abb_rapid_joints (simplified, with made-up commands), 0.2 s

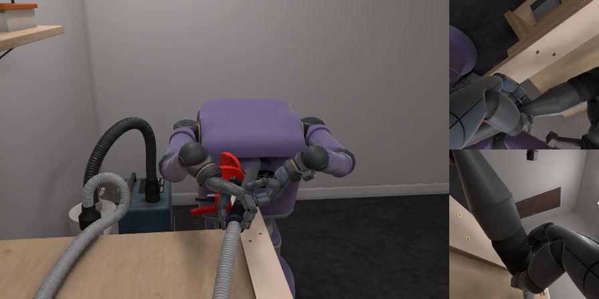R joints 102 12 -33 47 61 -64 -51, 825 -152 1002, 58 2 -82, 41 86 31, 35, tips 12 12 106, 26 62 108, 7 62 108. L joints 104 5 -57 56 108 -71 146, 676 -96 1009, 8 -99 10, 15 11 98, 8, tips 15 -29 105, 26 -53 106, 7 -53 106. Torso joints 142. Camera 1590 -270 1491, -93 11 -36, 11 99 1
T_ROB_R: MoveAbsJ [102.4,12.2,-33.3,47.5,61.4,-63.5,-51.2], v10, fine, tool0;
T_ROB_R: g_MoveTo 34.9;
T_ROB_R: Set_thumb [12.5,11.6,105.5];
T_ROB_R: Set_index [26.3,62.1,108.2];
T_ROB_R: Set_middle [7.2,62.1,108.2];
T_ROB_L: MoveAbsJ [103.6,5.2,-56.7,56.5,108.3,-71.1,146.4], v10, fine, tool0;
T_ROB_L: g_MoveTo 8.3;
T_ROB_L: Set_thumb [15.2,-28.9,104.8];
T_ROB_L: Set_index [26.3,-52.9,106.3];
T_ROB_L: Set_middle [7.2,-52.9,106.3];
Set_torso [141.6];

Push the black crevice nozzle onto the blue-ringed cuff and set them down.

T_ROB_R: MoveAbsJ [102.0,12.7,-33.4,49.1,61.2,-63.9,-50.6], v40, fine, tool0;
T_ROB_R: g_MoveTo 20.3;
T_ROB_R: Set_thumb [21.7,61.6,83.6];
T_ROB_R: Set_index [26.3,26.3,88.6];
T_ROB_R: Set_middle [7.2,38.3,98.6];
T_ROB_L: MoveAbsJ [103.6,5.1,-56.6,56.4,108.2,-71.1,146.1], v10, fine, tool0;
T_ROB_L: g_MoveTo 0.0;
T_ROB_L: Set_thumb [22.3,-66.9,81.8];
T_ROB_L: Set_index [26.3,-24.9,88.8];
T_ROB_L: Set_middle [7.2,-36.8,99.3];
